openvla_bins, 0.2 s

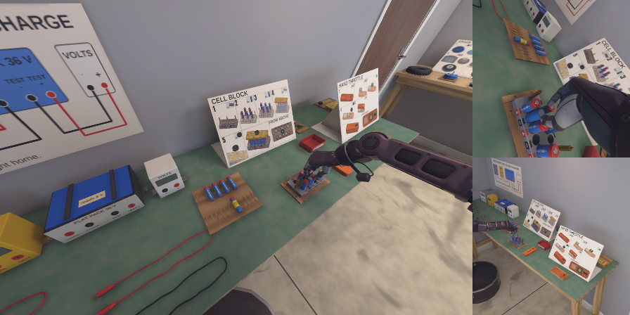R 270 61 565, -1 64 77, -91 -33 26, 10, tips 12 23 104, 13 56 106, 5 37 60, -8 35 52, -18 34 47. Base. Camera 529, 0 -72 -70

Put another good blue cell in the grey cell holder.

102 121 115 138 120 113 32 128 128 128 128 128 128 128 128 128 128 128 129 128 128 128 128 128 128
